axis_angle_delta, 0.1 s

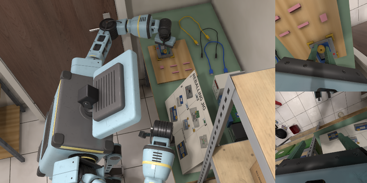R 409 -140 1098, 0 0 -100, 0 100 0, 110. L 458 554 914, 0 1 -100, -90 43 0, 24. Base. Camera 397 -621 2363, -6 53 -85, 100 -2 -9

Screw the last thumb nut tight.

right position: 0.0 0.0 0.0
left position: 0.0 0.0 0.0; rotation: 0.00 0.02 -1.00 29.5; gripper: 1.9
